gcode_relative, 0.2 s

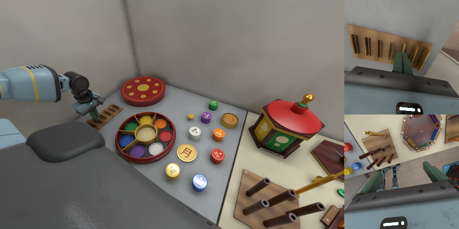R 389 -290 282, 1 1 -100, 0 -100 -1, 110. L 343 621 30, 0 -1 -100, -100 -8 0, 2. Base. Head 34 46. Camera 168 45 540, 57 39 -72, 56 -83 0

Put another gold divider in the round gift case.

T2 G91 G1 X-0.2 Y-0.2 Z8.8 A0.0 B0.0 C0.0 S0.0
